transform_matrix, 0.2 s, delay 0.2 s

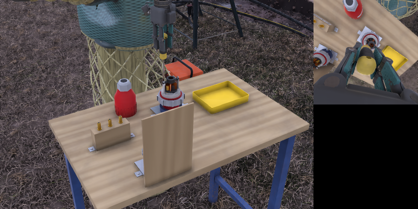R 612 -200 317, -1 0 -100, -21 98 0, 31. Base. Camera 1723 -943 913, -71 45 -54, 55 84 -2
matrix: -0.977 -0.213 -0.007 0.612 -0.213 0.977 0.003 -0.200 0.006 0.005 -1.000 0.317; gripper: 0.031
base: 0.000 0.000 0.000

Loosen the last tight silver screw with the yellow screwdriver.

matrix: -0.994 -0.110 -0.007 0.611 -0.110 0.994 0.005 -0.200 0.006 0.006 -1.000 0.324; gripper: 0.022
